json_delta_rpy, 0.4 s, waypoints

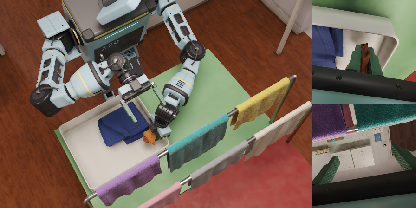R 606 -124 1271, 96 2 -26, -2 100 -2, 110. L 543 -76 878, -3 -26 -97, 100 -9 -1, 13. Base. Camera 1142 -367 2372, -43 22 -87, 52 85 -4

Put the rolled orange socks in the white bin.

{"right": {"position": {"x": 0.0, "y": -0.1, "z": 0.0}}, "left": {"position": {"x": 1.1, "y": -2.2, "z": -51.2}, "rotation": {"roll": 2.4, "pitch": -0.4, "yaw": 0.9}, "grip": 0.09}, "base": {"forward": 0.0, "left": 0.2, "turn_left": 0.0}}
